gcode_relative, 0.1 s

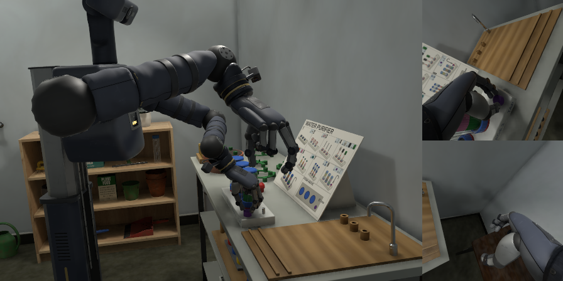R 484 -397 311, 0 0 -100, 79 -61 0, 62, tips 15 8 124, 24 85 125, 7 85 125, -10 40 66, -21 39 60. L 454 1 61, 4 13 -99, -95 31 0, 16, tips 15 -32 124, 23 -63 126, 6 -63 125, -9 -40 61, -21 -40 56. Base. Camera 409 -1096 502, -5 98 -20, 100 4 -5

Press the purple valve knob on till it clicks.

T2 G91 G1 X-0.2 Y0.0 Z3.0 A0.0 B0.0 C0.0 S11.6
T2 M100 (ring) -1.0 -1.0 -0.7
T2 M100 (little) -0.2 0.0 -1.0
